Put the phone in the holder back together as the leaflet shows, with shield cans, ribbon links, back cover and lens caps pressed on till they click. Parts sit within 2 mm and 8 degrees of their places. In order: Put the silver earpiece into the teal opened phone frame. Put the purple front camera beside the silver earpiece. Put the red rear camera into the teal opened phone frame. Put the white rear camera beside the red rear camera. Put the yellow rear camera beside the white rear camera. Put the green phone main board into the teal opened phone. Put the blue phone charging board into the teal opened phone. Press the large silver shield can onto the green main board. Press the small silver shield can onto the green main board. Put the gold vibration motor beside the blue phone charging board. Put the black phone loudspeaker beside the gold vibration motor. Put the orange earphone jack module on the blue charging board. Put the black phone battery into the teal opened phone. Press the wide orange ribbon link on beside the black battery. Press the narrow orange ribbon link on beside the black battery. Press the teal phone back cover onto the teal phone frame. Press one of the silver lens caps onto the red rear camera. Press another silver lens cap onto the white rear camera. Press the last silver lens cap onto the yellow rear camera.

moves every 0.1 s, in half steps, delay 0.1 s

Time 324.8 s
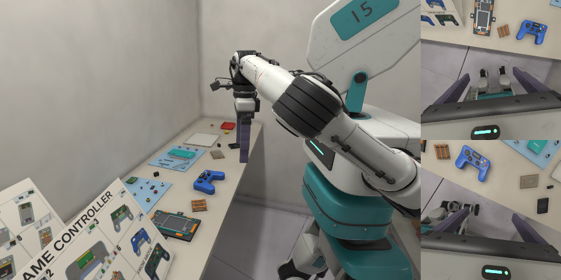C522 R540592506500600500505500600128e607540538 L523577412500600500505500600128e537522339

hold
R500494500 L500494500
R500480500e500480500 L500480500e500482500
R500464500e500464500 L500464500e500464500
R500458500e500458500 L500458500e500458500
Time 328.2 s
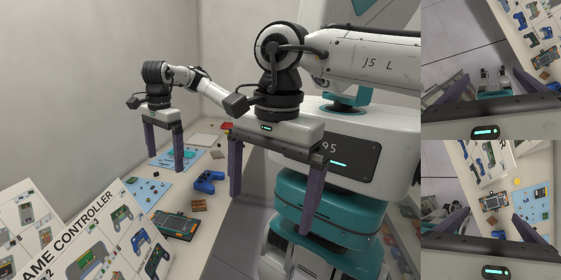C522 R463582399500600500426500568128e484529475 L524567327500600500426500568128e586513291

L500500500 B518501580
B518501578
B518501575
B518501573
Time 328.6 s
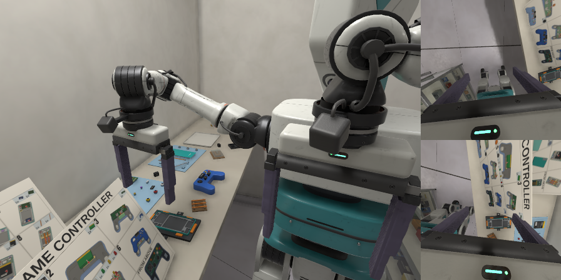C522 R460582361500600500412500547128e462529439 L537567306500600500412500547128e607513287

B517501570
B516501566
B514501562
B513501557
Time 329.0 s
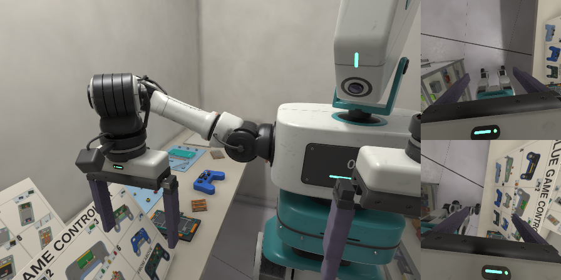C522 R465583328500600500404500528128e451529404 L553567291500600500404500528128e625513287

R499500502 B512501552
B511501547
B510500542
L499500502 B509500536
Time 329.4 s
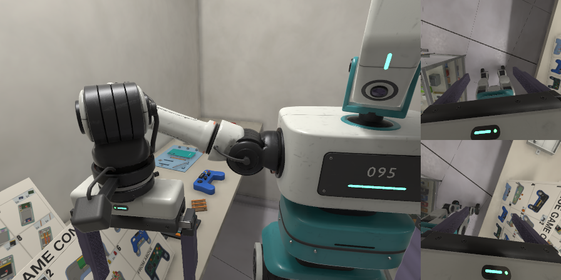C522 R474583306500600500401500512128e447529377 L566567282500600500401500512128e639513290

L497500501 B507500530
B506500523
R499498502 B504500517
B502500510
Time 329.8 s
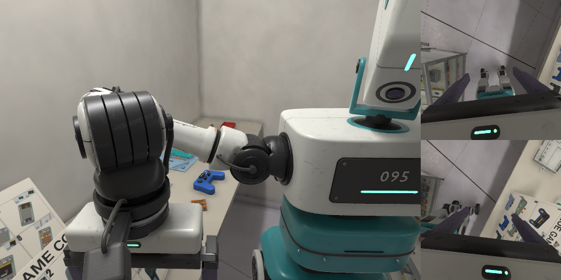C522 R480582294500600500400500503128e447529361 L574567278500600500400500503128e646513293

R499500502 B500500504
B491500501
B476500500
L499498506 B461500500
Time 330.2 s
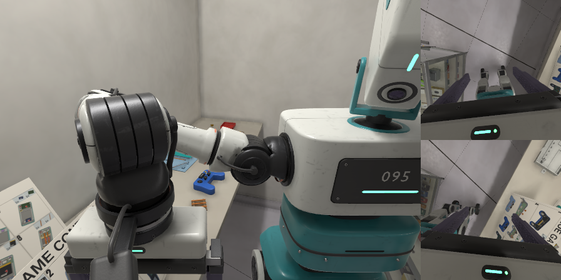C522 R481583294500600501400500502128e447530359 L575568279500600500400500502128e647513295

B454500500
B455500500
B465500500
B481500500
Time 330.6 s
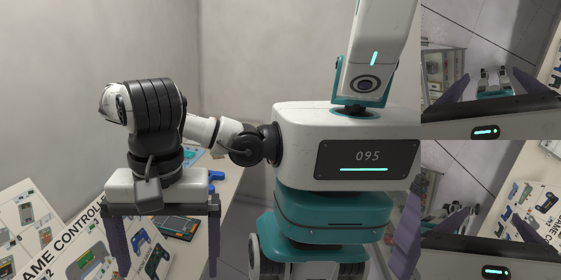C522 R481582315500600500400500502128e448530378 L575567301500600500400500502128e648513313

B492500497
B490500490
B479501479
R498498508 L498496508 B465501468
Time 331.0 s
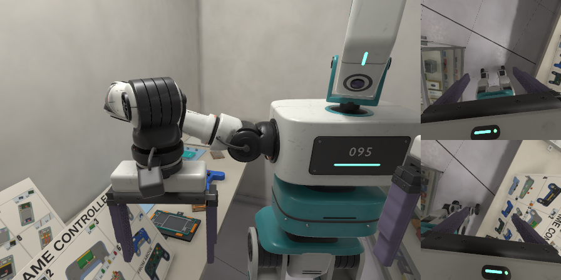C522 R480583322500600501400500504128e448530387 L574568305500600500400500504128e647513320

B453501459
B446502453
B441503448
R501498503 B438503446
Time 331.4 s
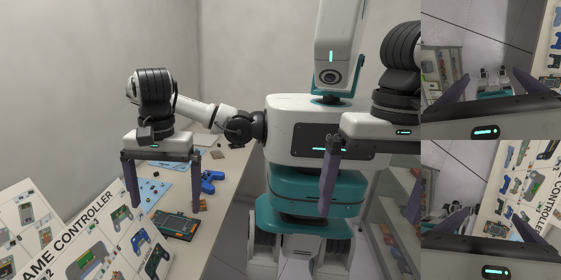C522 R472583358500600500402500518128e449530422 L563567329500600500402500518128e638513331

B438503446
L499500502 B441503448
B447503452
B455502458
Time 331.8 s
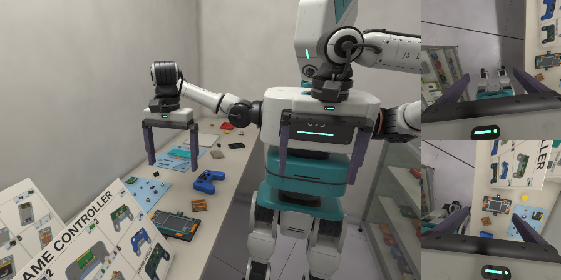C522 R471582404500600500406500534128e458531471 L555567361500600500406500534128e630513350

B464501467
R500502496 B475501477
L500500496 B487500488
R501500494
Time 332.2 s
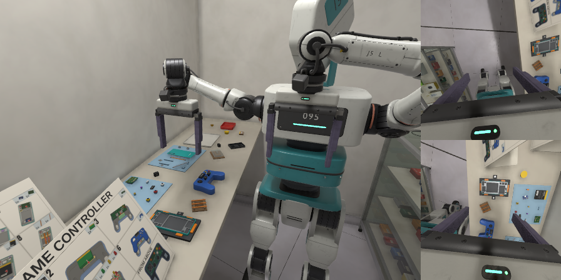C522 R473582429500600499409500542128e468531501 L553567378500600500409500542128e626513362

hold
L499502497
hold
hold
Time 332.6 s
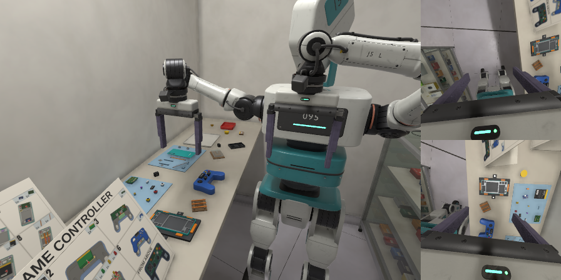C522 R473582428500600500409500542128e469530502 L553567377500600500409500542128e626513362

hold
hold
hold
R499500502500502500500
R496500504502506501500
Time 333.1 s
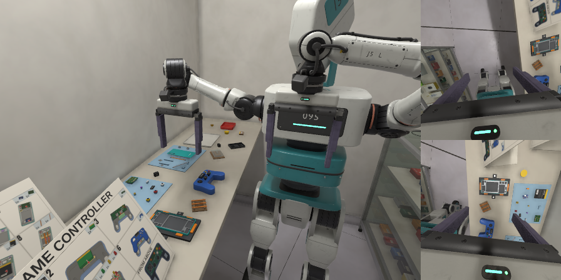C522 R473582428500600500409500542128e469530502 L553567377500600500409500542128e626513362

R494500508501510503500e504498506
R489502513500514504500e507496513
R487502518502520505500e509494513
R483502521502526505500e510494516
